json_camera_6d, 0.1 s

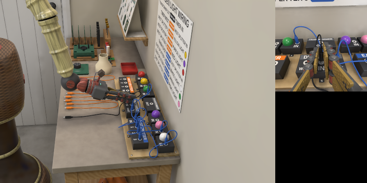R -34 27 1415, 92 25 30, 15 49 -86, 11. Base. Camera 831, 5 -86 -51
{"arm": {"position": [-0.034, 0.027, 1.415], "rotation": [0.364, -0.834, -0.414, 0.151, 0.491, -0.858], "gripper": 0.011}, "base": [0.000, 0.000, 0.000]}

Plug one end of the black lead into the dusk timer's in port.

{"arm": {"position": [-0.042, 0.034, 1.420], "rotation": [0.385, -0.828, -0.408, 0.151, 0.493, -0.857], "gripper": 0.008}, "base": [0.000, 0.000, 0.000]}
